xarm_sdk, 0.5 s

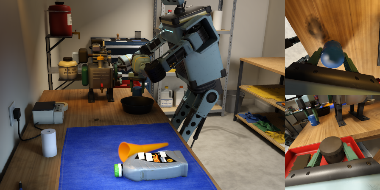R 463 -254 795, 0 93 -35, 100 0 0, 64. L 351 36 819, -1 0 -100, 86 -51 -1, 64. Base. Camera 685 1890 1353, -19 -94 -29, -98 19 2
right.set_servo_cartesian([462.7, -254.3, 795.3, -179.7, -69.2, 89.6])
right.set_gripper_position(491)
left.set_servo_cartesian([350.9, 36.0, 819.1, -179.7, 0.1, 59.0])
left.set_gripper_position(496)
base.move(0.0, 0.0, 0.0)

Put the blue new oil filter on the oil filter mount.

right.set_servo_cartesian([463.2, -254.3, 791.1, -179.8, -69.2, 89.7])
right.set_gripper_position(384)
left.set_servo_cartesian([350.8, 36.0, 819.6, -179.7, 0.1, 59.1])
left.set_gripper_position(419)
base.move(-0.2, 0.0, 0.0)
